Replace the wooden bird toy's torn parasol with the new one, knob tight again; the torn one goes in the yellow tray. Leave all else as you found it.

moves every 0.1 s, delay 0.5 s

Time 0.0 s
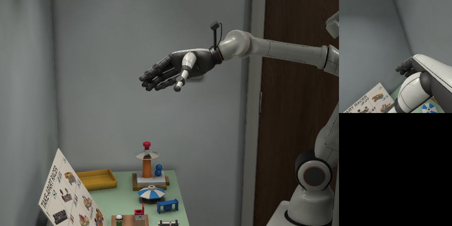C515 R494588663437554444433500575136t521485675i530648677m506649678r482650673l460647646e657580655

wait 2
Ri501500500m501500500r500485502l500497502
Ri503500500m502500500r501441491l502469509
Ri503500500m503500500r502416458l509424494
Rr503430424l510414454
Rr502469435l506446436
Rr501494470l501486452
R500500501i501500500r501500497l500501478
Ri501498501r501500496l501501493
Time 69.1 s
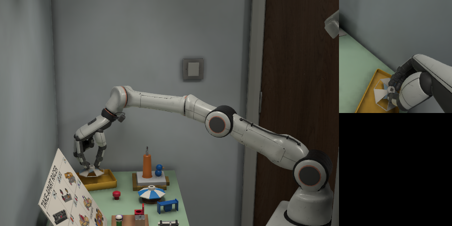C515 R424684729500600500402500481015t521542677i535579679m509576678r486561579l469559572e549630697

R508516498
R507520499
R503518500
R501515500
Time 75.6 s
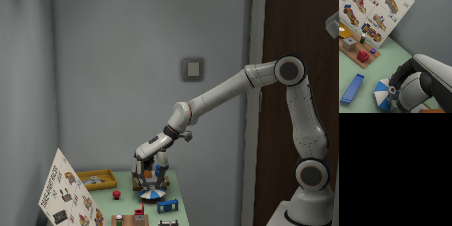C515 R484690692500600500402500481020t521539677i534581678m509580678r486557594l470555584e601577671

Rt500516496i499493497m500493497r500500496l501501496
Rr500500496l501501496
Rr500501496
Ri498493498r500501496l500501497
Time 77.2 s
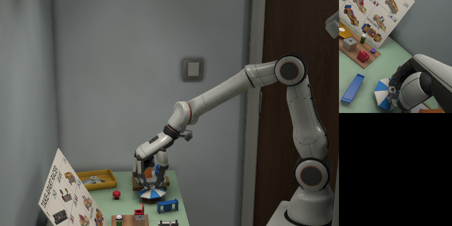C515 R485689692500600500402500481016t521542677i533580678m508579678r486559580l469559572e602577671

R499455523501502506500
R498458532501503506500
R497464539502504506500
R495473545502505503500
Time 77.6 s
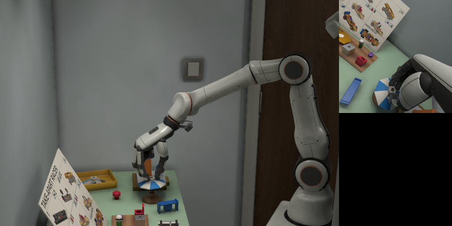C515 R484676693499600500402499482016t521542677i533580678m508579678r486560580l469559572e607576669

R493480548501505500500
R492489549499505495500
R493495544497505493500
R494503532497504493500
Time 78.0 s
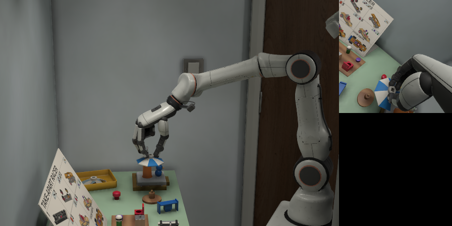C515 R483659706490599503401491486016t521542677i533580678m508579678r486560580l469559572e611575669

R497507519499502495500
R499505508
hold
hold
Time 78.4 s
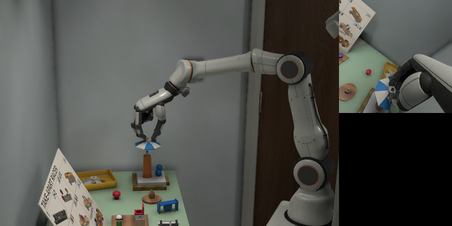C515 R480653727496600501400496494016t521542677i533580678m508579678r486560580l469559572e601578677

hold
R501504500501502502500
R501508500501503504500
R502512499501502503500
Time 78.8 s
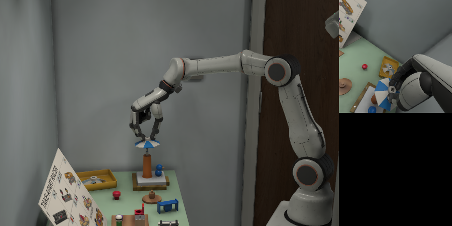C515 R479655732500600500400500496016t521542677i533580678m508579678r486560580l469559572e597580681

R502512500
R501513500
R501512500
R501511499
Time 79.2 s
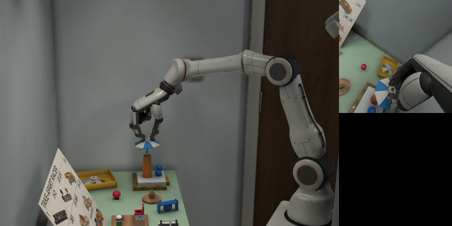C515 R479657732498600501400498498016t521542677i533580678m508579678r486560580l469559572e598580680

R501510499
R501509500
R501507500
hold
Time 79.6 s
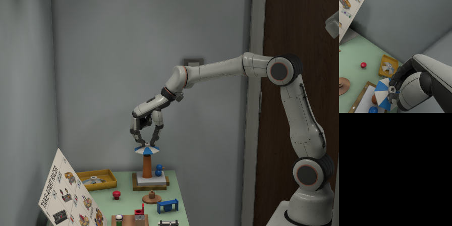C515 R479663732497600501400497498016t521542677i533580678m508579678r486560580l469559572e598580680

hold
R501501500500502500500t500512497i499494498m500496499
R501501500500503500500t500504499i500498499m500499499
R501500500500502500500t500499500i500501500m500501500
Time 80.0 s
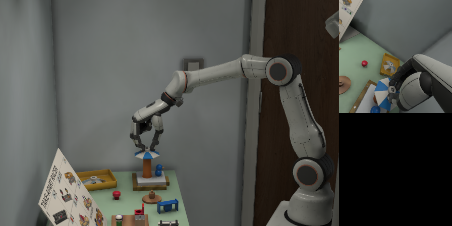C515 R479667732497600501400497498016t521542677i533580678m508579678r486560580l469559572e597580680

R501500500500501500500t500499500i500502500m500502500
R501498500t500498500i500502500m500502500
R501495500t500498500i500503500m500503500
R501488500t500495500i500507500m500508500r500499502l500499502
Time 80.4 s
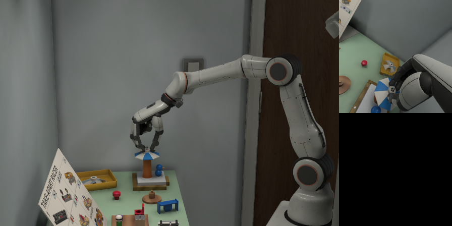C515 R479667732497600502400497501017t521541677i534580678m508579678r486560580l469559572e598580680

R500481499500500501500t501491500i500514500m500515500r500496504
R496477492501498503500i500514500m500515500r500498508l501497507
R491480484503494505500t501497499i500510500r500499506l501499504
R485492473504491507500t500502499r500500504l501498507
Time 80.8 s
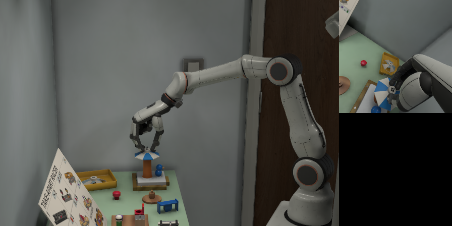C515 R479667732497600502400497502022t521539677i534582678m508582677r486560580l469559572e598580680

R480505465504488508500t500503500r500500503l501499506
R477515462503487506500m501501500r500500503
R476520463501487504500r500500503
R476524464500488500500r500500503l500500501
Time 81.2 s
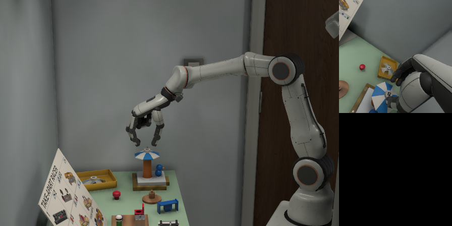C515 R477659729493600503400493498046t521531677i534598678m508598677r486557587l469557578e600579678

R476527466499488496500r500500503l500500501
R477530468498488493500
R479532471497490492500
R482533476497492492500
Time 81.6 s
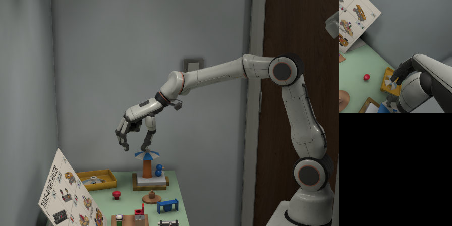C515 R466663713484599506403486479044t521534677i534599678m509599677r486557591l470556584e597579676

R487531482498494494500
R493525489498496496500
R497516495499498499500
R500507499
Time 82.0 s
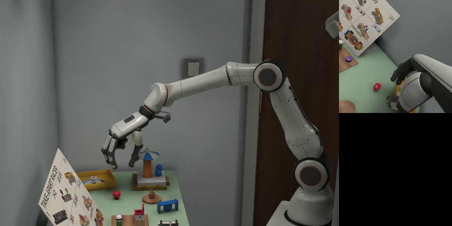C515 R456676700493600502407495463044t521534677i534599678m509599677r486557594l469556585e582586679

R501502500
hold
R501499501
hold
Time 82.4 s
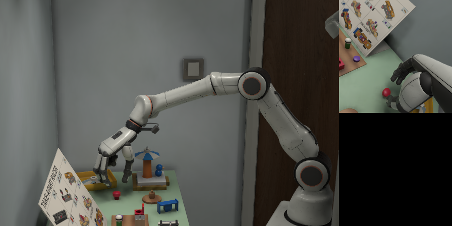C515 R452688694501600500410501457044t521534677i534599678m509599677r486557594l470556585e573592680

hold
hold
R501499501
hold
hold
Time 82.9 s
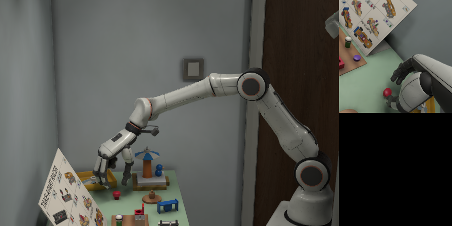C515 R452688694500600500410500457044t521534677i534599678m509599677r486557594l470556585e573592680

hold
R501507501
R501515501
R501519501
R501516500
R501513500
R502511500
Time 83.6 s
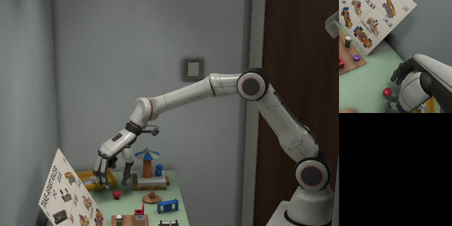C515 R452688694500600500410500457044t521534677i534599678m509599677r486557594l470556585e573592680

R501506500
hold
hold
hold
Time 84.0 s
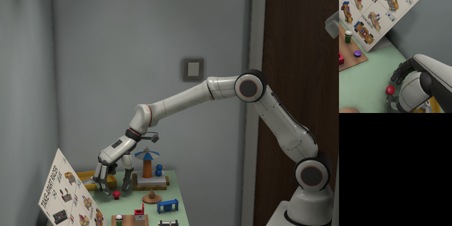C515 R452696695500600500410500457044t521534677i534599678m509599677r486557594l470556585e571594681

Rt500505500i500496500m500496500
hold
Rt500505500i500496500m500496500
Rt500504500i500495500m500496500
Rt500504500m500496500
Rt500504500i500495500m500496500
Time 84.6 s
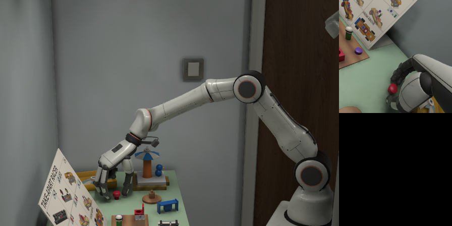C515 R452699694500600500410500457044t521534677i534599678m509599677r486557594l470556585e570595681

Rt500504500i500495500m500496500
Rt499504500i500495500m500496500
Rt500499500i499500500m500496500
Ri500501500m500496501
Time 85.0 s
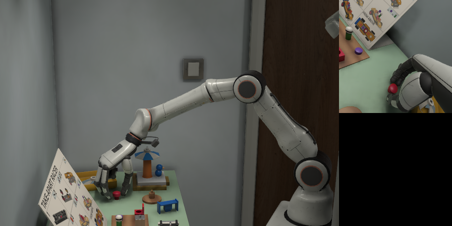C515 R452699694500600500410500457033t522540677i534594678m509594677r486557594l470556585e570595681

Rm500496501
Rm500495500
Rt500504499i500498499m500499499
Rt500509498i499496499m499498498r500500497l501500498
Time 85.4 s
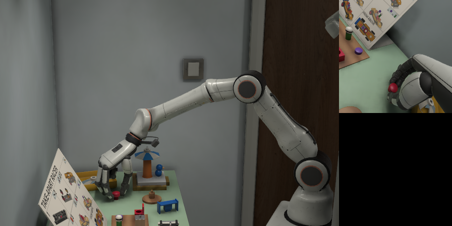C515 R452699694500600500410500457024t521543677i534589678m509588678r486557594l470556585e570595681

Rr500500496l501501496
Rt500508498i499496499m500497498r500500496
R501494500t501509498m500496498r500500496l501501496
R501485500t501510497i499495498m500495498r500500496l501501497
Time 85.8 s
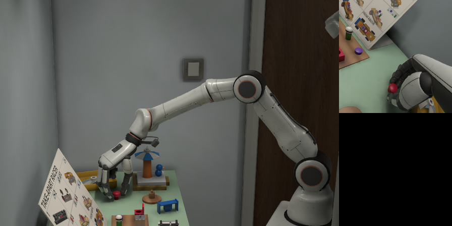C515 R452699694500600500410500457025t522541677i534590678m509585679r486557594l470556585e570595681

R503474502500500501500t501510498i499495499r500500496l500501497
R505465506500501502500r500501496l500500497
R510459511501502504500r499501496l500501497
R515457517501503506500
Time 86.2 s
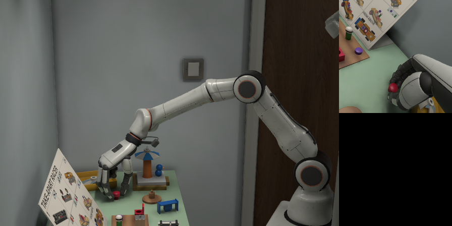C515 R452699694500600500410500457022t521544676i534588678m509585678r486557590l470557581e570595681

R519459522501504507500i499494498r499501497l500501497
R522462527502504507500t501512497m500494498r500501497l500501497
R524466529502505506500t501513497i499493498r500502498
R525469532501506504500t501514496i499493498r500502499
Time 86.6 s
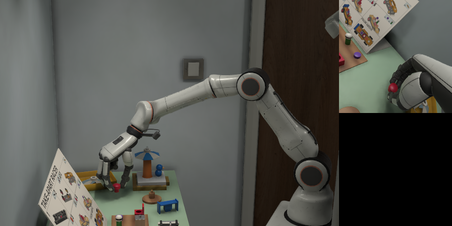C515 R453687696497600500409498458021t521544676i533588678m509585678r486558584l470557577e577590680

R525473534500506500500r499502499
R526476536499505496500
R525480536498505492500
R523485534497506490500
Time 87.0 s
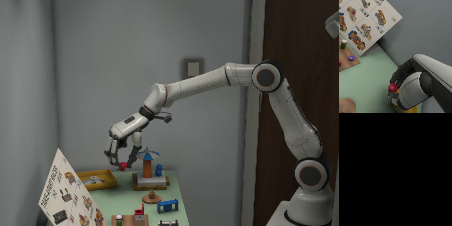C515 R460672705488599503408490462021t521544677i533588678m509585678r486558581l469559574e587584679

R518493528497505490500
R513500519497503492500
R507503511498502495500
Rt501511497i499494498r500501499
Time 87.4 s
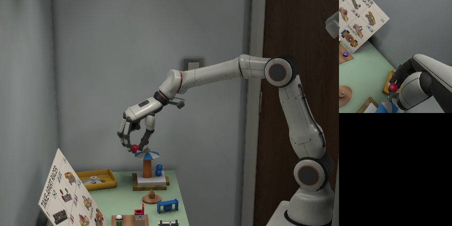C515 R472659721487599504405489471021t521545676i533588678m509585678r485560580l469559572e597580680

R501500500t500509497i499495498m500495498
hold
R501500500501500500500t500509498
Rm499496498
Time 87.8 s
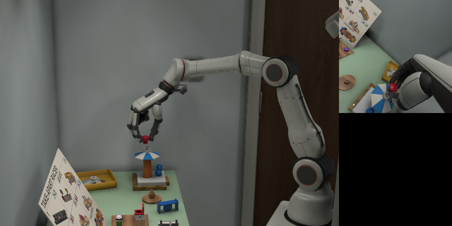C515 R480657731499600500403499477021t521545676i533588678m509585678r485561580l469559572e594582684

hold
R501501500
R502506501
R503508501
